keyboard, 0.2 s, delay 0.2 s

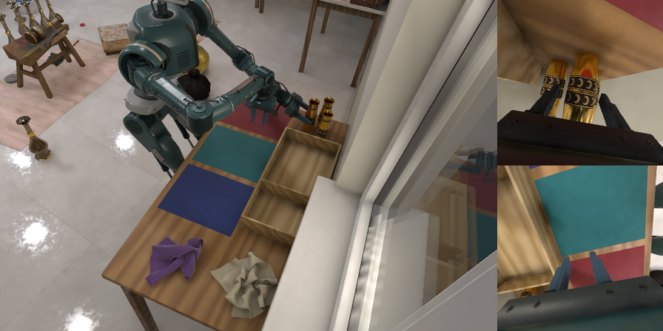R 101 947 1059, -1 100 -1, -92 0 39, 36. L 341 1028 1190, 85 50 -19, 22 0 98, 74. Base. Camera 1102, 5 76 65, 100 -6 0

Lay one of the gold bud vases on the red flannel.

L> d1
